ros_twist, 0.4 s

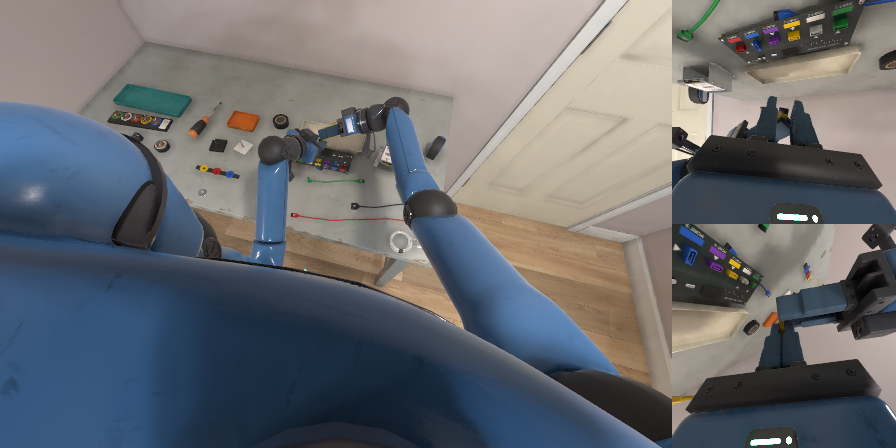R 586 260 145, -21 86 -46, -79 13 60, 6. L 562 269 128, 78 -14 -61, 29 94 16, 22. Camera 85 22 721, 37 14 -92, 37 -93 0

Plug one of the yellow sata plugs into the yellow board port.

right_twist: {linear: {x: 0.000, y: 0.000, z: 0.000}, angular: {x: 0.00, y: 0.00, z: 0.00}}
right_gripper: {position: 0.000}
left_twist: {linear: {x: -0.056, y: 0.009, z: 0.042}, angular: {x: 0.00, y: 0.00, z: 0.00}}
left_gripper: {position: 0.042}
